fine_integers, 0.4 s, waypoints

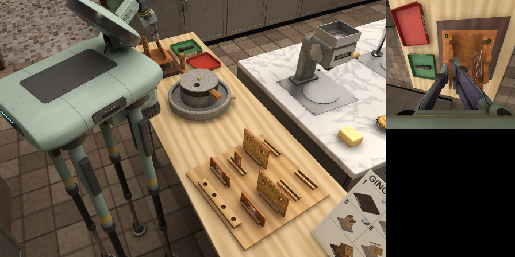R 664 404 190, 23 -10 -97, -89 38 -25, 6. Base. Camera -361 -884 1045, 51 52 -69, 68 -73 -5
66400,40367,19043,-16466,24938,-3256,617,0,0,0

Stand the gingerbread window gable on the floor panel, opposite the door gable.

68874,39277,19101,-17254,26105,-288,0,6,6,0
